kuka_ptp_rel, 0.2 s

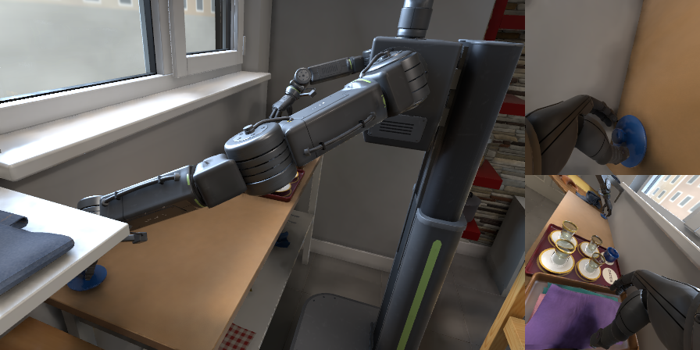R joints 75 85 -92 110 108 -44 -43, 436 -331 152, 0 0 -100, 57 82 0, 70, tips 13 -2 105, 20 80 106, 6 81 105, -8 34 55, -18 33 50. L joints 60 53 -83 38 136 -36 -89, 609 499 36, 22 18 -96, -78 62 -6, 41, tips 13 -13 105, 19 -66 105, 5 -66 105, -8 -34 56, -17 -33 50. Torso joints 747. Base. Camera 107 874 514, 28 -86 -43, -94 -34 5

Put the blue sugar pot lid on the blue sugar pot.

R: GRIP(69.6)
L: GRIP(35.6)
L: SET_thumb({thumb_x -0.1, thumb_y -3.1, thumb_z 0.0})
L: SET_index({index_x 0.0, index_y 2.0, index_z 0.0})
L: SET_middle({middle_x 0.0, middle_y 2.1, middle_z 0.0})
